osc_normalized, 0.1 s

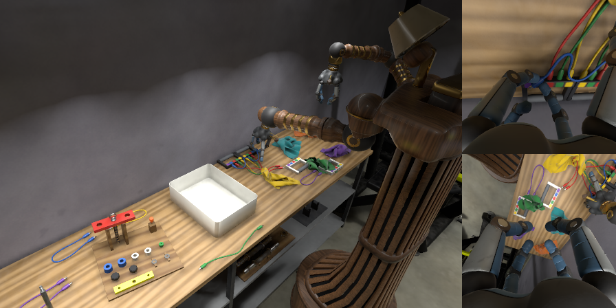R 536 -126 486, 0 0 -100, 98 -20 0, 44, tips 0 -32 178, 31 0 179, 0 31 178, -32 0 179. L 835 83 54, 11 14 -98, -85 53 -2, 163, tips 0 148 155, 13 1 177, 0 -34 132, -14 -1 177. Base. Camera -479 1331 1170, 66 -52 -54, -59 -81 5

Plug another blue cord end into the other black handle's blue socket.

[0.000, 0.000, 0.000, 0.000, 0.000, 0.000, 0.55, 0.000, 0.000, 0.000, 0.000, 0.000, 0.000, 0.000, 0.000, 0.000, 0.000, 0.000, 0.000, 0.018, 0.001, 0.001, 0.002, 0.000, -0.107, -0.66, 0.000, 0.000, 0.000, 0.000, 0.000, 0.000, 0.000, 0.000, 0.000, 0.000, 0.000, 0.000, 0.000, 0.000, 0.000]
